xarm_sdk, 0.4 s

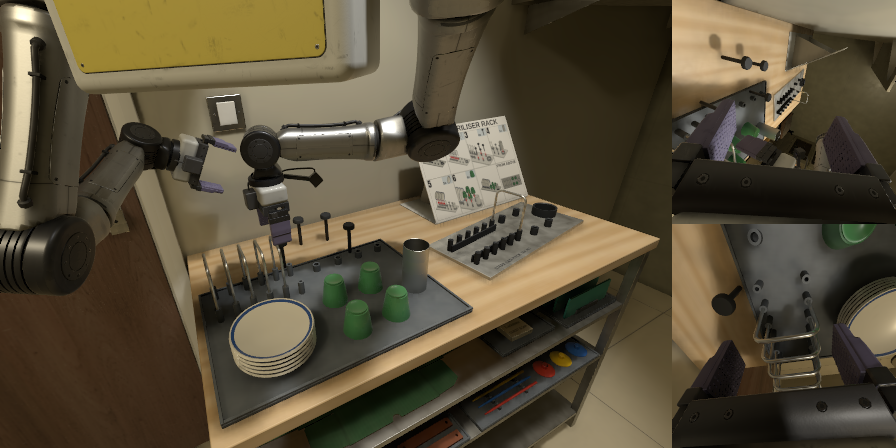R 184 90 166, 0 0 -100, -76 -65 0, 94. L 276 249 266, 65 -61 -45, 24 -39 89, 94. Base. Camera -374 -212 474, 86 25 -45, 25 -97 -6
right.set_servo_cartesian([183.6, 89.9, 166.1, -179.9, -0.2, -49.2])
right.set_gripper_position(850)
left.set_servo_cartesian([276.5, 248.8, 266.0, 116.8, -6.2, 44.0])
left.set_gripper_position(850)
base.move(0.0, 0.0, 0.0)

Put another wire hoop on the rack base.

right.set_servo_cartesian([180.6, 95.2, 166.1, -179.9, -0.1, -49.1])
left.set_servo_cartesian([276.8, 248.2, 266.2, 116.8, -6.2, 43.9])
base.move(0.1, -0.1, 0.0)
